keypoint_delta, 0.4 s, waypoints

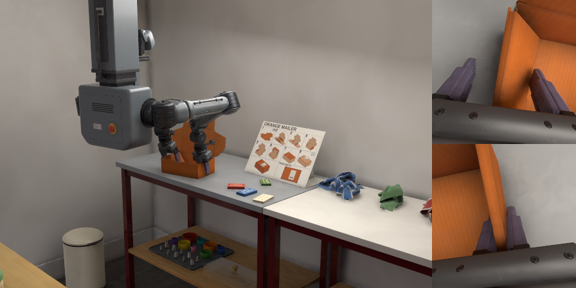R -57 763 2728, 18 95 27, 83 0 -55, 13. L -246 741 2863, 22 92 33, 84 0 -55, 80. Base. Camera 790, 0 22 98, 100 0 0

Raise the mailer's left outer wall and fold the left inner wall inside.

R498509499511500494490500508 L498520501491506486491505486 B500500500
